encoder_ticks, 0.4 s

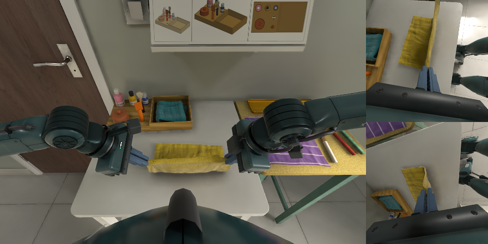R joints 107 49 -119 136 -108 57 -1, 355 -128 141, 23 22 -95, -97 0 -24, 4. L joints 68 60 -81 135 71 -61 -17, 352 109 138, 20 -46 -87, -98 -1 -22, 3. Torso joints 408. Base. Head 0 46. Camera 110 0 538, 70 0 -72, 0 -100 0
3270,2609,689,3594,818,2702,2037,4,2819,2732,1125,3586,2851,1359,1850,3,408,0,0,2048,2048,2568

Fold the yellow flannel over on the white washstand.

3217,2605,657,3664,707,2718,2140,0,2751,2768,1087,3655,2749,1396,1896,5,408,0,0,2048,2048,2568
